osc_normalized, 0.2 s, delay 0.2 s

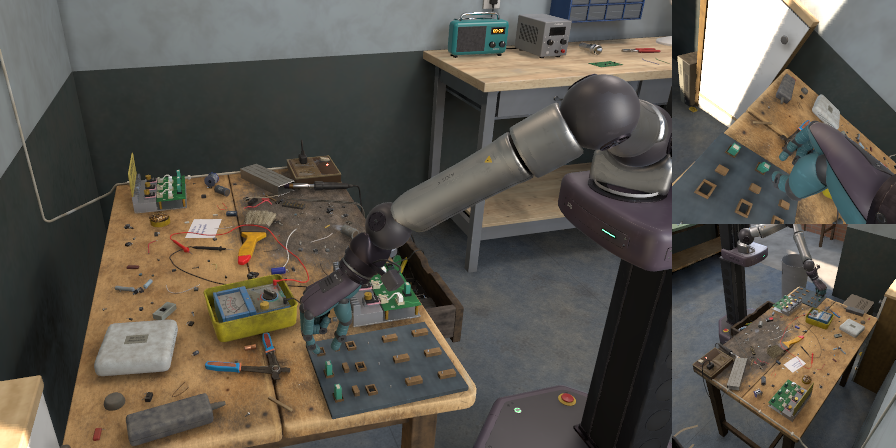R 677 77 63, 0 1 -100, 100 0 0, 8, tips 15 30 124, 15 64 126, 7 43 74, -10 40 66, -21 39 60. Base. Camera 860 867 714, -22 -86 -46, -97 25 -1

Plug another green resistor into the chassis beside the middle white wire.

[0.000, 0.029, -0.075, 0.000, 0.000, 0.000, 0.83, 0.000, 0.000, 0.000, 0.000, 0.000, 0.000, 0.000, 0.000, 0.000, 0.000, 0.000, 0.000, 0.000, 0.000, 0.000, 0.000, 0.000, 0.000]
